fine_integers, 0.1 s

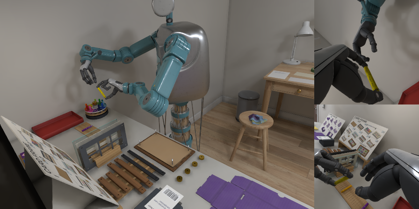R 520 53 1098, -34 35 -87, 39 90 20, 24, tips 15 27 124, 24 67 125, 6 66 125. L 466 102 1045, 85 -9 -53, -48 30 -82, 44, tips 15 -7 124, 15 -87 125, 7 -45 63. Base. Camera 235 1212 1496, -6 -89 -46, -99 11 -8
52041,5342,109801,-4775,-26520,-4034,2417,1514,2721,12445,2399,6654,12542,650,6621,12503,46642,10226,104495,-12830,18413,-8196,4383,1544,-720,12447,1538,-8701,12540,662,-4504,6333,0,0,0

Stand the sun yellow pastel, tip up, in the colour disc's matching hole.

50715,7418,109133,-3185,-26306,-4006,2452,1527,2742,12445,2400,6647,12543,645,6600,12504,47325,9952,103981,-11842,18464,-8834,2839,1611,-1992,12422,1603,-7421,12527,664,-4505,6324,-3,21,1
